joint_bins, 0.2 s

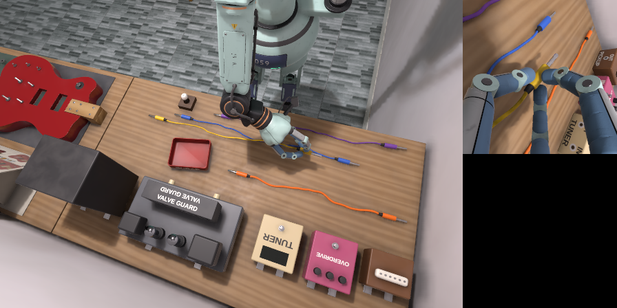R joints 3 33 119 -99 -51 88, 441 171 73, 14 76 -64, 91 15 38, 12, tips 0 -15 146, 10 5 145, -13 8 146. Torso joints 284. Base. Camera 756 121 811, -33 -19 -93, -23 97 -12

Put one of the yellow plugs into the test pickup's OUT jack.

117 118 139 164 137 132 15 128 128 128 128 128 128 128 128 128 128 128 128 128
